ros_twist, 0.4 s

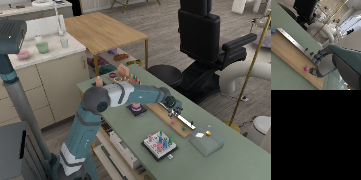R 633 189 76, 1 0 -100, 96 29 1, 22, tips 15 28 124, 24 65 125, 6 66 125. Camera 160 -538 870, 26 76 -59, 94 -33 -1

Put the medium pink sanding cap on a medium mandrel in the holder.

twist: {linear: {x: 0.001, y: -0.002, z: -0.041}, angular: {x: 0.02, y: -0.04, z: 0.00}}
gripper: {position: 0.022}
thumb: {thumb_x: 0.000, thumb_y: 0.000, thumb_z: 0.000}
index: {index_x: 0.000, index_y: 0.000, index_z: 0.000}
middle: {middle_x: 0.000, middle_y: 0.000, middle_z: 0.000}
